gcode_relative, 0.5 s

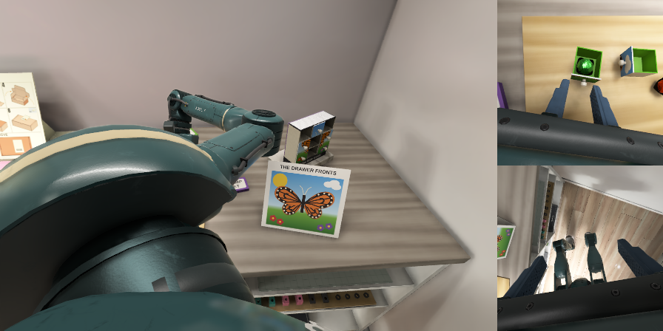R 403 -106 352, 0 0 -100, 0 -100 0, 110. L 153 591 70, -42 -38 -82, -67 74 -1, 34. Base. Head 57 40. Camera 76 71 505, 42 64 -65, 84 -55 0

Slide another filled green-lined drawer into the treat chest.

T2 G91 G1 X-4.7 Y3.0 Z-2.7 A-0.3 B0.3 C1.7 S33.7
